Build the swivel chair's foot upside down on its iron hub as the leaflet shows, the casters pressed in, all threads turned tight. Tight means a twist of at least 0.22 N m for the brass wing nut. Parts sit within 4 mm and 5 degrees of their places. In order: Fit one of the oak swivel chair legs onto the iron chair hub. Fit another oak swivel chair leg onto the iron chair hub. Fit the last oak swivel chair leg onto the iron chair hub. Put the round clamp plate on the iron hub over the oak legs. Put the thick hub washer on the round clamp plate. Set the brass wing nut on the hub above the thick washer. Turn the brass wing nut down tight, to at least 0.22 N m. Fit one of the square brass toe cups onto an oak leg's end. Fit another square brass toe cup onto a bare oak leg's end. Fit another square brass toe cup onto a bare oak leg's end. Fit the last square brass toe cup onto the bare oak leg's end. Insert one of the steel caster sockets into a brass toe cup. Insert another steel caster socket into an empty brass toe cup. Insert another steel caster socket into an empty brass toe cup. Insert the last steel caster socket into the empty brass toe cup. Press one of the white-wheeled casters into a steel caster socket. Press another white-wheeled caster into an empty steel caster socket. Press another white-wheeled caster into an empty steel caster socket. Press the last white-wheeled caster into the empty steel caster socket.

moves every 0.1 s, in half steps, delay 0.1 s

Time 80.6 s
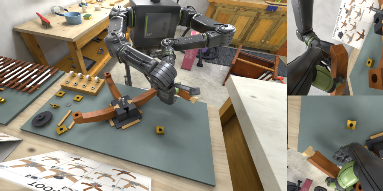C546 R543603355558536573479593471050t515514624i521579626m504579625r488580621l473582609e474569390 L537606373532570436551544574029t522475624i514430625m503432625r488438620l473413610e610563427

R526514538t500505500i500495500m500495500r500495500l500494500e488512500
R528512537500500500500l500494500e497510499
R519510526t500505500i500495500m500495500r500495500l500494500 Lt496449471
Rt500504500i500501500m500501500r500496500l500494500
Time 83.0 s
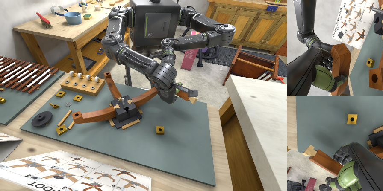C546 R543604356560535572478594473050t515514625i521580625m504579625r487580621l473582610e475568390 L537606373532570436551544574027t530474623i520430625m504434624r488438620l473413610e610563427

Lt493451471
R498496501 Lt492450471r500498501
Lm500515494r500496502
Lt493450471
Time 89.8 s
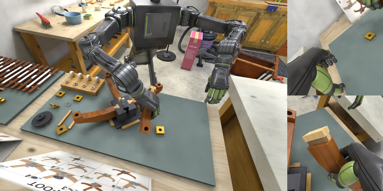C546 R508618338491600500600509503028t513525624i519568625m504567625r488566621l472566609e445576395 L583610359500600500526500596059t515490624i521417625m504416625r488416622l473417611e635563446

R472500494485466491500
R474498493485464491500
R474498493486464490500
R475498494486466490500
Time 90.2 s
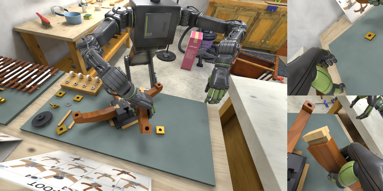C546 R502619335500599488596503529028t514525624i519568625m503567625r488566621l472566609e444577395 L583610359500600500526500596059t515490624i521417625m504416625r488416622l473417611e635563446

R477500493486470490500
R480500494488474493500
R486498497492480495500
R493496500495490496500
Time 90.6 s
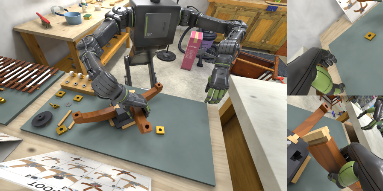C546 R498620333510597480588501548028t514525624i519568625m503567625r488566621l472566609e444578395 L583610359500600500526500596059t515490624i521417625m504416625r488416622l473417611e635563446

hold
hold
Rt505554469r500491497l500495499
hold
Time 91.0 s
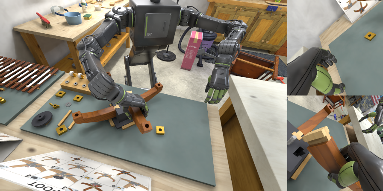C546 R497620333512597479586500551028t514525624i519568625m503567625r487566621l472566609e444578396 L583610359500600500526500596059t515490624i521417625m504416625r488416622l473417611e635563446

hold
R501494502
hold
hold
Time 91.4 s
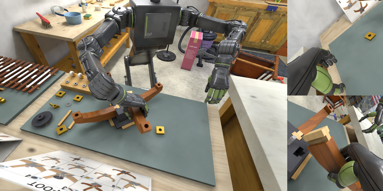C546 R497619333512597479586500550028t514525624i519568625m503567625r487565621l472565609e444578395 L583610359500600500526500596059t515490624i521417625m504416625r488416622l473417611e635563446

R502496503500498500500
R501500502495494496500
R502504499491492489500
R501508497489490486500
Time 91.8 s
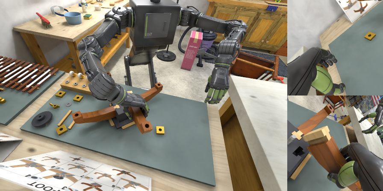C546 R498620333515596477585500553028t514525624i519568625m503567625r487565621l472565609e444579396 L583610359500600500526500596059t515490624i521417625m504416625r488416622l473417611e635563446

R501508497488488484500
R500508496488488484500
R501510494488488484500e502510503
R502510496489490486500e503508501
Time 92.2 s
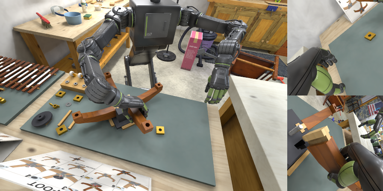C546 R498622331528591471580495560028t514525624i519568625m503566625r487565621l472565609e443582397 L583610359500600500526500596059t515490624i521417625m504416625r488416622l473417611e635563446

R502512499491492489500e504508500
hold
hold
R500496504500500500500i501470487l499496500
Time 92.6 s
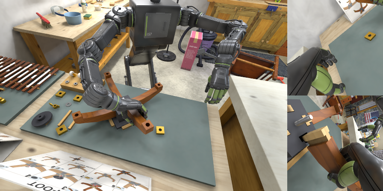C546 R499625330535588468576493565028t514525624i519568625m503566625r487565621l472565609e443584397 L583610359500600500526500596059t515490624i521417625m504416625r488416622l473417611e635563446

hold
R499498503i501469487l499498500
Ri502468486l500501500
R499500503i501469487
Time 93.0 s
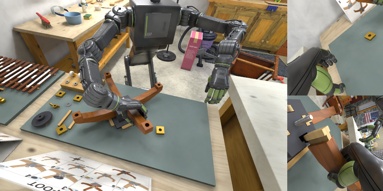C546 R499625330535588468576493564028t514524624i521568625m503566625r487565621l470565609e443584397 L583610359500600500526500596059t515490624i521417625m504416625r488416622l473417611e635563446

R499504503i498472488l500498500
R500508504t505555468i496474489l501495499
R500510504i493476490r501492497
R502512503i491479492m501486495
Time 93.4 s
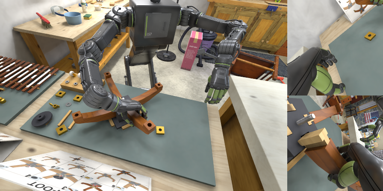C546 R498627330535588468576493565028t512524624i525567625m503566625r487566621l471566609e443585397 L583610359500600500526500596059t515490624i521417625m504416625r488416622l473417611e635563446

R501508502i498472488m501485494l502496499
hold
hold
Rt508555468i496473489l502495499
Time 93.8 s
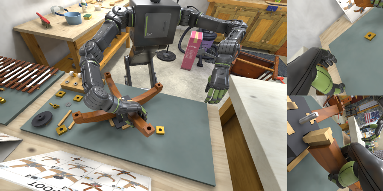C546 R499628330535588468576493564027t512524624i524567625m503566625r487566621l471566609e444585397 L584610360500600500526500597059t515490624i521417625m504416625r488416622l473417611e635563446

hold
hold
R502492503i503469487l501498500
R502486503
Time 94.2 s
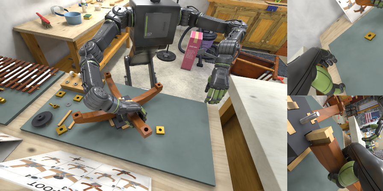C546 R498629330535588468576493565027t514525624i517568625m503566625r487564620l472562608e443585397 L583610359500600500526500596059t515490624i521417625m504416625r488416622l473417611e635563446

R500484504494504499500m502484494r501495499l499501500
R499488506493506500500i498470487
R499492506494504499500
Ri497471488m501485494r500493498l501497500
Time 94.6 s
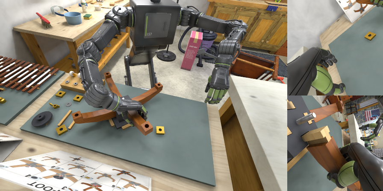C546 R499627330534587464578495562027t515525624i522568625m504566625r488565621l471565609e440586399 L583610360500600500526500596059t515490624i521417625m504416625r488416622l473417611e635563446

hold
Ri500469487
Ri504468486m500484493l501500500
R502492503498500504500
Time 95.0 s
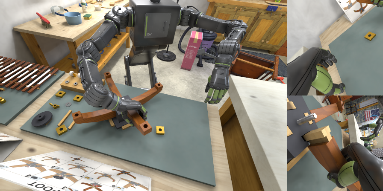C546 R499627330535586464578495562027t515525624i518568625m504566625r487565621l472563609e440586399 L583610359500600500526500596059t515490624i521417625m504416625r488416622l473417611e635563446

R501490502496500509500i501469486
R501490502498500511500i500470487l499498499
R502492503496500509500
Ri496472488l499497499
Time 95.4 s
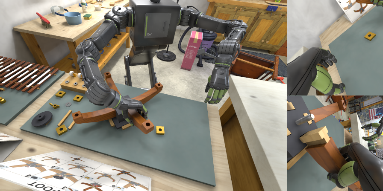C546 R499626330529588462578502563027t515524624i526567625m504566625r487565621l472565609e440584399 L583610359500600500526500596059t515490624i521417625m504416625r488416622l473417611e635563446

R499498503
R499502503i494474489m501485494l500496500
R499506503
R502508503
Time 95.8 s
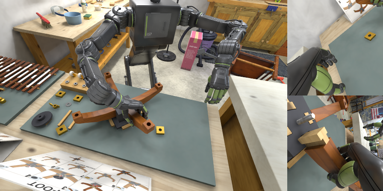C546 R499627330529588461578502562027t515524624i527567625m504566625r487566621l472565609e440584399 L583610359500600500526500596059t515490624i521417625m504416625r488416622l473417611e635563446

R502512503i493473489l501498499
hold
R499504503
Ri492472488r501491497l502495499
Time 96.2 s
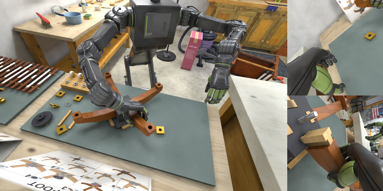C546 R499628330528588462578502562027t515524624i529567625m504566625r487566622l472566609e440585399 L584610360500600500526500597059t515490624i521417625m504416625r488416622l473417611e635563446

hold
hold
Rt507554468i501470487m501484493
R500494504
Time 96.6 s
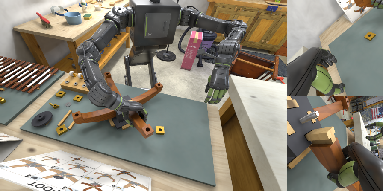C546 R499629330528588462578502563027t515525624i517568625m503566625r487564621l473563608e440585399 L583610359500600500526500596059t515490624i521417625m504416625r488416622l473417611e635563446

R500492504500500500500
R499488503497502499500
R501486502493504497500l499498500
R500488504493504497500
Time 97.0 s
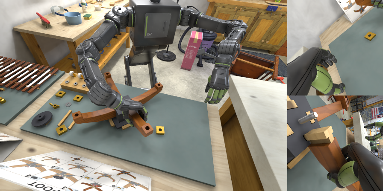C546 R499628330528587459579503561027t516525624i520568625m504566625r487564621l474563608e438585399 L583610359500600500526500596059t515490624i521417625m504416625r488416622l473417611e635563446

hold
Rt505554468l499500500
R501496502
hold
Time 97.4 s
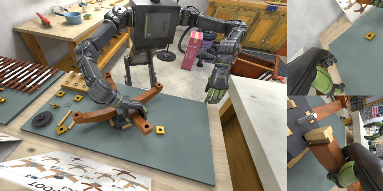C546 R499627330529586458579503561027t516525624i520568625m504566625r487564621l472563609e437586400 L583610359500600500526500596059t515490624i521417625m504416625r488416622l473417611e635563446

R501492502496500500500
R504488502490500504500
R504488502490500504500
R504494502
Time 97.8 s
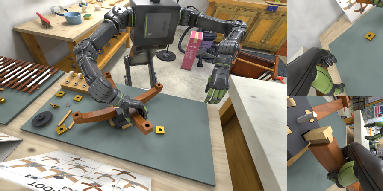C546 R499626330527584454579507561027t516525624i520568625m504566625r487564621l472563609e436585401 L583610359500600500526500596059t515490624i521417625m504416625r488416622l473417611e635563446

R501500502
R501504502
R502508503
R500512504
